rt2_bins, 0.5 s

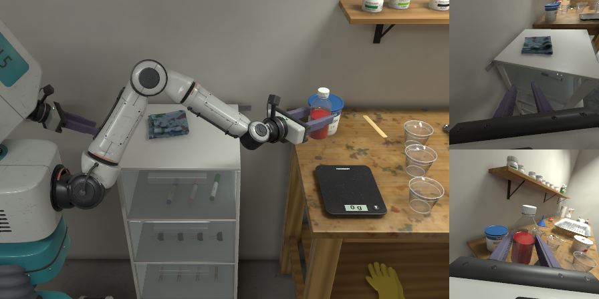R 320 -851 394, 62 -78 -14, -78 -62 1, 56. L 493 -130 234, 37 -73 -57, -89 -46 1, 40. Camera -826 -576 1095, 81 0 -58, 0 -100 0

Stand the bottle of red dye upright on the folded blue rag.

0 173 220 127 128 128 190 159 128 128 128 128 128 128 175
